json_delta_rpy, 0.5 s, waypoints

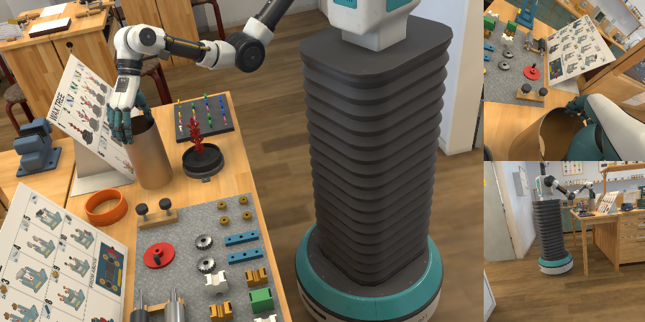R 632 -187 1043, -1 0 -100, 81 59 0, 94, tips 15 -9 124, 22 99 125, 4 101 125, -13 96 122, -28 93 108. Base. Camera 864 859 1657, -35 -72 -60, -83 54 -16

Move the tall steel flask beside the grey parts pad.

{"arm": {"position": {"x": 37.2, "y": 62.5, "z": 2.7}, "rotation": {"roll": -0.6, "pitch": -0.3, "yaw": -0.5}, "grip": 0.82, "thumb": {"thumb_x": -0.5, "thumb_y": 46.1, "thumb_z": 1.0}, "index": {"index_x": -1.5, "index_y": -26.9, "index_z": 0.8}, "middle": {"middle_x": 0.8, "middle_y": -16.8, "middle_z": -0.6}, "ring": {"ring_x": 1.4, "ring_y": -5.3, "ring_z": 0.3}, "little": {"little_x": 0.1, "little_y": -0.3, "little_z": 0.7}}, "base": {"forward": 0.1, "left": 0.0, "turn_left": 0.0}}
